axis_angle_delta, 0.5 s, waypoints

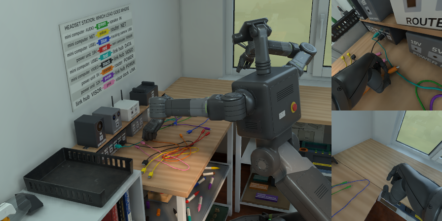R 398 -337 267, 35 21 -91, 52 -86 0, 6, tips 17 32 107, 18 62 108, 7 43 74, -10 40 66, -21 39 60. L 589 187 -2, 17 0 -99, -1 -100 0, 0, tips 17 -38 107, 19 -52 109, 6 -45 63, -10 -43 56, -22 -42 51. Base. Camera -742 1426 907, 64 -66 -38, -73 -68 -6

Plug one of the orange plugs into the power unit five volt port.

right gripper: 0.7; thumb: 0.0 -0.1 0.0; index: 0.0 0.0 0.0; middle: 0.0 0.0 0.0; ring: 0.0 0.0 0.0; little: 0.0 0.0 0.0
left position: 0.0 0.0 0.0; gripper: 0.9; thumb: 0.1 0.8 0.0; index: -0.1 -1.2 -0.1; middle: 0.0 0.2 0.8; ring: 0.0 0.2 0.7; little: 0.1 0.3 0.8
base: 0.0 0.0 0.0
